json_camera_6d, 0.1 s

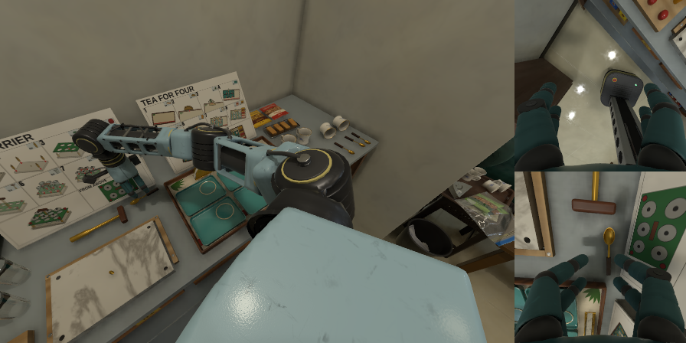R -409 55 643, -1 65 76, -68 -57 47, 33, tips 19 -23 132, 19 26 131, -19 27 131, -19 -28 131. L -401 441 102, 0 66 75, 18 -74 65, 112, tips 19 66 131, 19 -66 131, -19 -66 131, -19 66 131. Base. Head -67 49. Camera 1399, 0 -66 -75
{"right": {"position": [-0.409, 0.055, 0.643], "rotation": [-0.737, 0.510, -0.444, -0.676, -0.566, 0.471], "gripper": 0.033, "thumb": [0.019, -0.023, 0.132], "index": [0.019, 0.026, 0.131], "middle": [-0.019, 0.027, 0.131], "ring": [-0.019, -0.028, 0.131]}, "left": {"position": [-0.401, 0.441, 0.102], "rotation": [-0.983, -0.141, 0.119, 0.185, -0.741, 0.645], "gripper": 0.112, "thumb": [0.019, 0.066, 0.131], "index": [0.019, -0.066, 0.131], "middle": [-0.019, -0.066, 0.131], "ring": [-0.019, 0.066, 0.131]}, "base": [0.000, 0.000, 0.000], "head": [-1.162, 0.852]}

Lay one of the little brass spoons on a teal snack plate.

{"right": {"position": [-0.410, 0.060, 0.683], "rotation": [-0.731, 0.515, -0.448, -0.682, -0.585, 0.440], "gripper": 0.022, "thumb": [0.019, -0.017, 0.132], "index": [0.019, 0.020, 0.131], "middle": [-0.019, 0.021, 0.131], "ring": [-0.019, -0.020, 0.131]}, "left": {"position": [-0.401, 0.441, 0.102], "rotation": [-0.983, -0.141, 0.119, 0.185, -0.741, 0.646], "gripper": 0.112, "thumb": [0.019, 0.066, 0.131], "index": [0.019, -0.066, 0.131], "middle": [-0.019, -0.066, 0.131], "ring": [-0.019, 0.066, 0.131]}, "base": [0.000, 0.000, 0.000], "head": [-1.161, 0.852]}
